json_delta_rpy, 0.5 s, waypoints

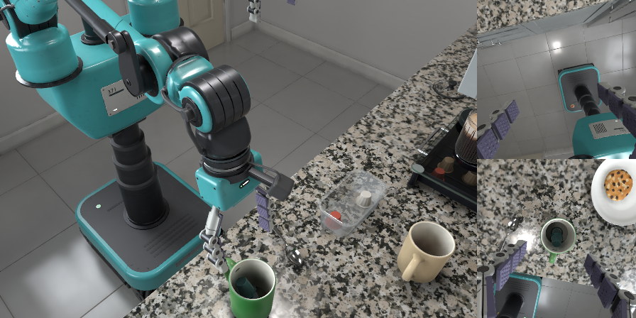R 807 -234 1087, 18 0 -98, 0 -100 0, 91. L 495 190 1224, 0 0 -100, 0 -100 0, 116. Camera 1052 -493 1620, -50 51 -70, 72 70 -1

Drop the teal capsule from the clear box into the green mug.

{"right": {"position": {"x": -26.9, "y": 2.1, "z": 48.0}, "grip": 1.00}, "left": {"position": {"x": -0.1, "y": 0.1, "z": 0.1}, "rotation": {"roll": 0.0, "pitch": -0.1, "yaw": 0.0}}}
